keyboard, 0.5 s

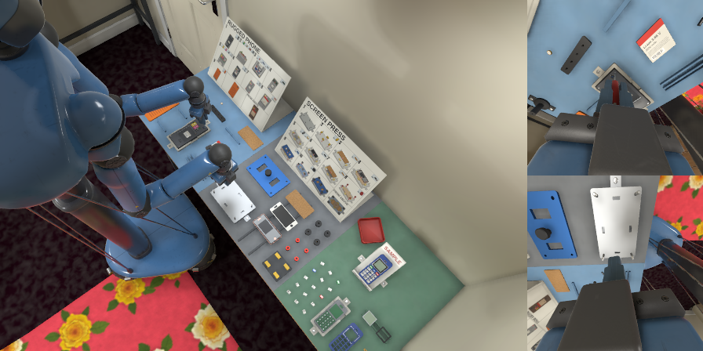R -140 1271 530, 0 100 -1, -68 -1 -73, 0. L -256 1311 834, 0 100 0, -31 0 -95, 14. Base. Camera 1407, 0 92 40, 100 0 0

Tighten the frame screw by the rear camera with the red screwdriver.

L> a1 f2 s1 e36 x13
